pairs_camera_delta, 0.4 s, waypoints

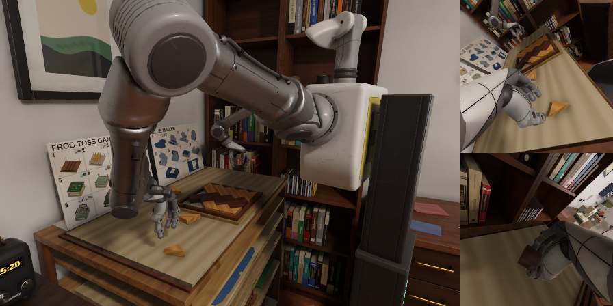R 48 69 1369, 2 97 22, 99 -5 13, 39, tips 14 23 134, 26 78 135, 7 78 135, -11 45 61. L -180 213 687, -1 97 25, -24 24 -94, 36, tips 14 -24 134, 26 -77 135, 7 -76 135, -11 -44 71. Base. Camera 449, 1 -98 -22

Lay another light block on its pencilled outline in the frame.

R: position x=-59 y=+20 z=-91 rotation rx=-0.5 ry=+25.1 rz=+5.5 grip=-15 thumb thumb_x=+2 thumb_y=+20 thumb_z=-4 index index_x=-1 index_y=-9 index_z=-2 middle middle_x=+0 middle_y=-10 middle_z=-3 ring ring_x=+0 ring_y=+1 ring_z=-1 | L: position x=-1 y=+1 z=+0 rotation rx=+0.0 ry=+0.6 rz=+0.2 grip=+1 thumb thumb_x=+0 thumb_y=+0 thumb_z=+0 index index_x=+0 index_y=+1 index_z=+0 middle middle_x=+0 middle_y=+0 middle_z=+0 ring ring_x=+0 ring_y=+0 ring_z=-1 | base forward=+0 left=+0 turn_left=+0.0
